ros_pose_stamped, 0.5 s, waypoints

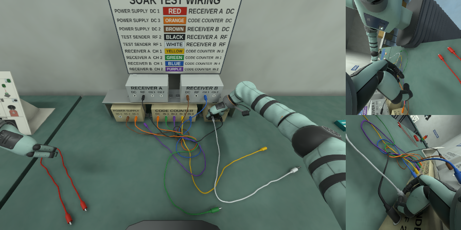R 601 -204 35, 11 1 -99, -8 100 0, 1, tips 18 30 90, 15 48 92, 6 38 52. L 332 354 201, 33 -12 -94, 34 94 0, 8, tips 15 -25 90, 14 -55 92, 5 -36 62. Base. Head 0 39. Camera 146 2 555, 68 0 -73, 0 -100 0
right_pose: {position: {x: 0.6014, y: -0.2042, z: 0.0354}, orientation: {x: -0.038, y: 0.998, z: 0.001, w: 0.055}}
right_gripper: {position: 0.0010}
right_thumb: {thumb_x: 0.0175, thumb_y: 0.0295, thumb_z: 0.0898}
right_index: {index_x: 0.0154, index_y: 0.0480, index_z: 0.0919}
right_middle: {middle_x: 0.0057, middle_y: 0.0382, middle_z: 0.0524}
left_pose: {position: {x: 0.3315, y: 0.3535, z: 0.2010}, orientation: {x: 0.171, y: 0.969, z: -0.033, w: 0.174}}
left_gripper: {position: 0.0082}
left_thumb: {thumb_x: 0.0146, thumb_y: -0.0247, thumb_z: 0.0903}
left_index: {index_x: 0.0145, index_y: -0.0547, index_z: 0.0917}
left_middle: {middle_x: 0.0053, middle_y: -0.0365, middle_z: 0.0625}
base: {forward: 0.0000, left: 0.0000, turn_left: 0.000}
head: {pan: 0.000, tilt: 0.681}

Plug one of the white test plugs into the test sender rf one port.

right_pose: {position: {x: 0.5823, y: -0.2062, z: 0.0555}, orientation: {x: -0.038, y: 0.998, z: 0.001, w: 0.055}}
right_gripper: {position: 0.0041}
right_thumb: {thumb_x: 0.0173, thumb_y: 0.0269, thumb_z: 0.0901}
right_index: {index_x: 0.0156, index_y: 0.0495, index_z: 0.0922}
right_middle: {middle_x: 0.0058, middle_y: 0.0378, middle_z: 0.0529}
left_pose: {position: {x: 0.3351, y: 0.3533, z: 0.1999}, orientation: {x: 0.171, y: 0.969, z: -0.032, w: 0.173}}
left_gripper: {position: 0.0087}
left_thumb: {thumb_x: 0.0144, thumb_y: -0.0247, thumb_z: 0.0903}
left_index: {index_x: 0.0142, index_y: -0.0544, index_z: 0.0916}
left_middle: {middle_x: 0.0051, middle_y: -0.0370, middle_z: 0.0624}
base: {forward: 0.0006, left: 0.0000, turn_left: 0.000}
